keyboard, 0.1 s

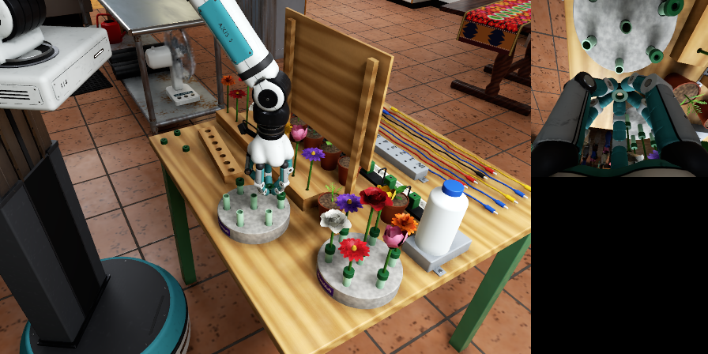R 16 609 748, 0 100 0, 98 0 -21, 19, tips 0 -17 146, 17 -6 147, 11 14 147, -10 14 147, -16 -5 147. Base. Camera 1578, 1 61 79, 100 -1 0

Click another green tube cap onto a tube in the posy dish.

> a1 f1 x15 index -3 1 -2 middle -2 -2 -3 ring 1 -2 -2 little 3 0 -3
